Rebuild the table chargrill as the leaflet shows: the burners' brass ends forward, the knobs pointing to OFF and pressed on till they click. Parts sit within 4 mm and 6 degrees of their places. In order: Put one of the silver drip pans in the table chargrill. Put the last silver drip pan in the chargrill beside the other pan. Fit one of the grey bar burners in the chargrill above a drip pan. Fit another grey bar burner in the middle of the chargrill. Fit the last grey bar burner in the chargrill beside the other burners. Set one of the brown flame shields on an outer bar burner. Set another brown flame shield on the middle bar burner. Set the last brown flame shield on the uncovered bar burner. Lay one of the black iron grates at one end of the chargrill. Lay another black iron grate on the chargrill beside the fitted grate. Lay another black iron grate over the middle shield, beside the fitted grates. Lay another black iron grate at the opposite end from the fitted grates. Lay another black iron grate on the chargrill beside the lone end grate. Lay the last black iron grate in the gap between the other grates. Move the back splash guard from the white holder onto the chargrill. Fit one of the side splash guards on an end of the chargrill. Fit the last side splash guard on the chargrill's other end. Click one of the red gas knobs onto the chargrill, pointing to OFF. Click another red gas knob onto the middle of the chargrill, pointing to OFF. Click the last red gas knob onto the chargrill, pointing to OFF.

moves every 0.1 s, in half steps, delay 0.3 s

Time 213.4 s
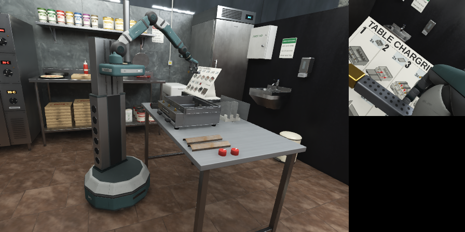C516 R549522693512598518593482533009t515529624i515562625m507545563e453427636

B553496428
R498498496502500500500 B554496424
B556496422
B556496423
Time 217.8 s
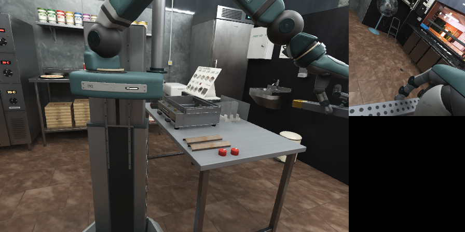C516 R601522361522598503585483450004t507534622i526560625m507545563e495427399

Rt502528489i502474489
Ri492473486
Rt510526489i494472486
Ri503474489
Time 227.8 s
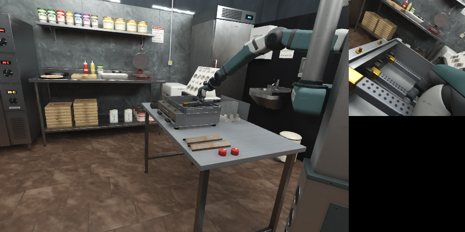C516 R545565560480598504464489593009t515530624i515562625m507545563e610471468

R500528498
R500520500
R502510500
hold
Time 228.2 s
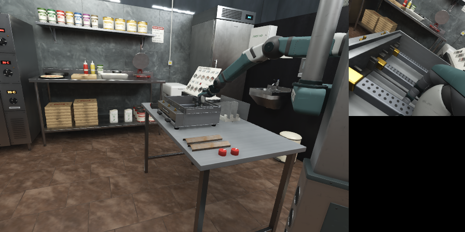C516 R545575560479598504465489593009t515530624i515562625m507545563e609480469

R502498498
R500498498
R500500500
R500512500
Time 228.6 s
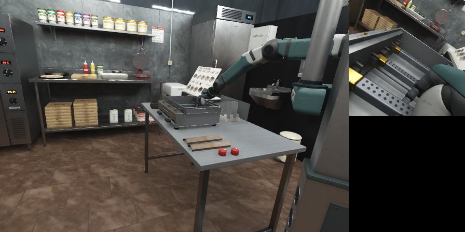C516 R545578560479598504465489593009t515530624i516562625m507545563e609483469

R500524500
R500528498
R500530498t503521493i503480493
Rt501507498i501493498
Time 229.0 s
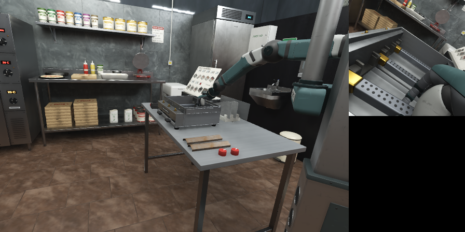C516 R545580560479598504465489593008t515530624i516562625m507545563e609484469

R500526498t500499500i500501500
Rt499497500i500503500
Rt500495500i500504500
R502502498
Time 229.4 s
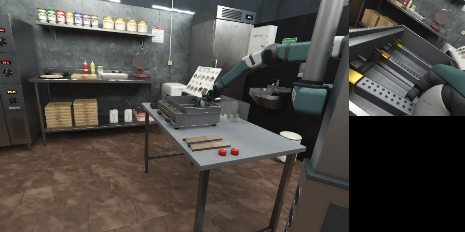C516 R545582560479598504465488593010t515529624i515563625m507545563e609488469

hold
Rt500499500
hold
hold
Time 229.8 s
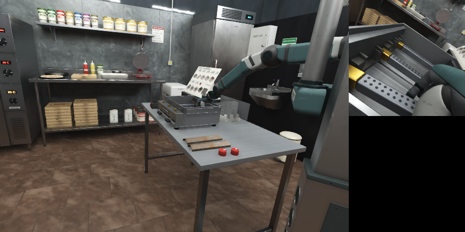C516 R545584560479598504465488593016t515525624i515567625m507545563e609489469

R500500500t500496500i500504500m500499503
R500496500i500505500m500499504
R498494498496500498500m500499510
R496490498494500497500t500499501
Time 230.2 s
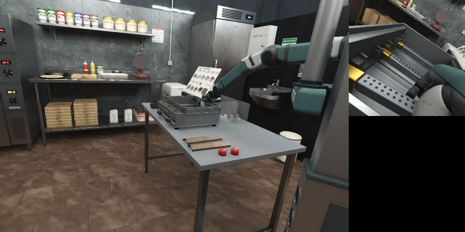C516 R545584560479598504465488593017t515524624i515568625m507545563e609489469

R496488500494498495500
R496486500493498493500
R496488498493498493500
R496488498494498495500m500500501
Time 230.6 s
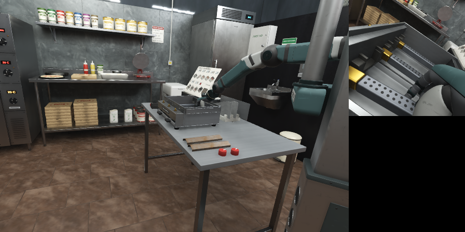C516 R545582559481598501465492593022t515520624i515573625m507544573e609489469

R496492500496500498500
hold
hold
Rt501506500i500495500
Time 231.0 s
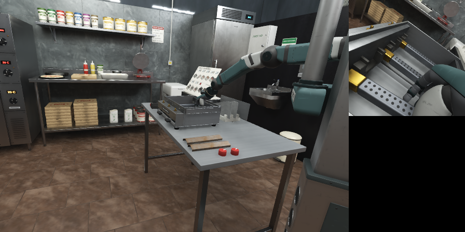C516 R544580559485599497463498593022t515521625i515573625m507544574e609489469

hold
Rt500506500i500495500
Rt500505500i500495500
Rt500505500i500495500
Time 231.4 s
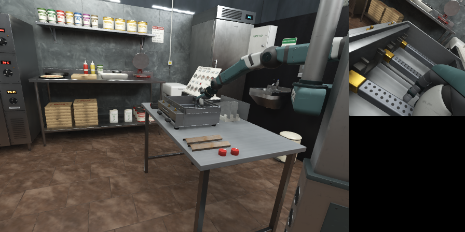C516 R544580559485599496463498593018t515523625i515570625m507544574e609490469

Rt500505500i500495500
Rt500501499i500498499
Rt501512496i502488496m500500498
Rt502523492i504478492m500500497
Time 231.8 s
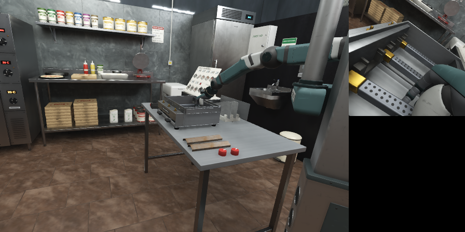C516 R544580559485599496463498593010t515529625i515565626m507544574e609490469

Rt503529488i505472488m500500497
Rm500500497
Rm500500497
Rm500500497
Rm500500497
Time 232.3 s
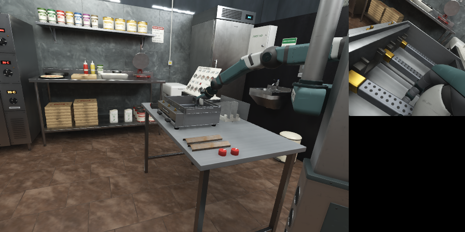C516 R544580559485599496463498593008t516531624i516563625m507544572e609490469

hold
Rm500500497
hold
Rm500500497
R502498498
